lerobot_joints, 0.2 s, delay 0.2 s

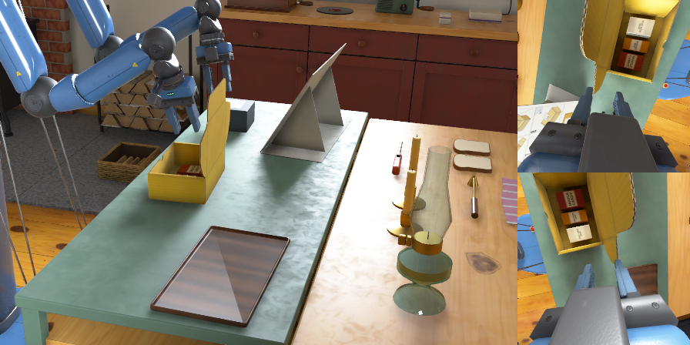R joints -1 16 108 16 -110 -81, 548 -149 227, 21 26 -94, 98 -4 20, 40. L joints 1 17 106 16 -110 -83, 559 167 228, 21 -26 -94, -98 -4 -21, 40. Torso joints 768. Base. Camera 981 -1730 819, -14 91 -40, 99 17 3
{"right_j1.pos": -1.1, "right_j2.pos": 15.9, "right_j3.pos": 107.7, "right_j4.pos": 15.9, "right_j5.pos": -110.1, "right_j6.pos": -80.7, "right_grip.pos": 43, "left_j1.pos": 1.2, "left_j2.pos": 17.4, "left_j3.pos": 105.9, "left_j4.pos": 16.3, "left_j5.pos": -110.0, "left_j6.pos": -83.3, "left_grip.pos": 42, "t1.pos": 767.6, "forward.pos": 0.0, "left.pos": 0.0, "turn_left.pos": 0.0}

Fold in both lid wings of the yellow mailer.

{"right_j1.pos": -1.4, "right_j2.pos": 21.7, "right_j3.pos": 99.5, "right_j4.pos": 16.0, "right_j5.pos": -110.1, "right_j6.pos": -80.5, "right_grip.pos": 43, "left_j1.pos": 0.6, "left_j2.pos": 21.6, "left_j3.pos": 99.9, "left_j4.pos": 16.0, "left_j5.pos": -110.2, "left_j6.pos": -83.0, "left_grip.pos": 42, "t1.pos": 767.6, "forward.pos": 0.1, "left.pos": 0.0, "turn_left.pos": 0.0}
